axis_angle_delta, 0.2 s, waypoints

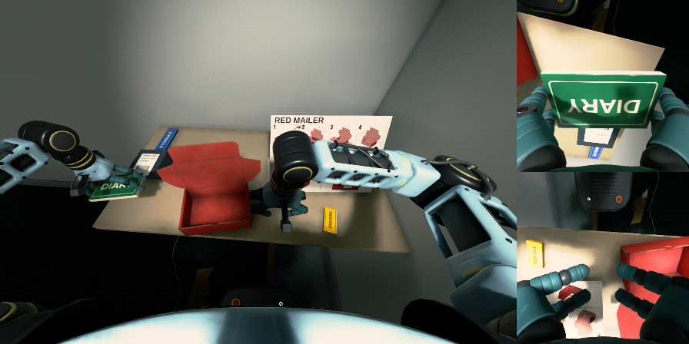R 335 -46 188, 6 5 -100, -1 100 5, 30, tips 19 -23 109, 19 23 109, -19 23 109, -19 -23 109. L 439 458 143, 8 1 -100, -13 99 0, 112, tips 19 78 124, 19 -77 124, -19 -76 125, -19 76 124. Base. Head 0 52. Camera 132 2 617, 61 0 -79, 0 -100 0

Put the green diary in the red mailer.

right position: -0.3 0.0 0.1; rotation: 0.11 -0.01 0.99 0.2; gripper: 3.0; thumb: 0.0 -0.1 0.0; index: 0.0 0.0 0.0; middle: 0.0 0.0 0.0; ring: 0.0 -0.1 0.0
left position: -0.3 0.0 0.2; rotation: 0.18 -0.98 -0.01 0.1; thumb: 0.0 -1.3 0.6; index: 0.0 2.4 0.8; middle: 0.0 2.4 0.9; ring: 0.0 -2.6 0.8
base: -0.1 0.0 0.0
head: -0.6 0.0
